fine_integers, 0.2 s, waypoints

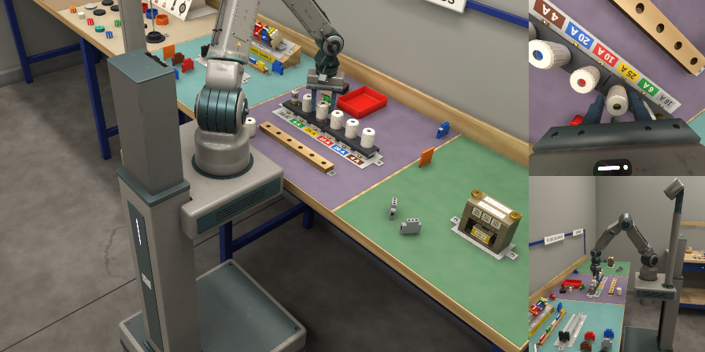R 496 57 80, 0 -1 -100, -66 75 -1, 47. Base. Camera -620 -948 968, 52 59 -62, 77 -64 3
49557,5717,8017,-11135,29364,-139,4676,0,0,0

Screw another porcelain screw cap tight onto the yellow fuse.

49558,5723,8108,-18343,25464,-130,4676,-5,0,3
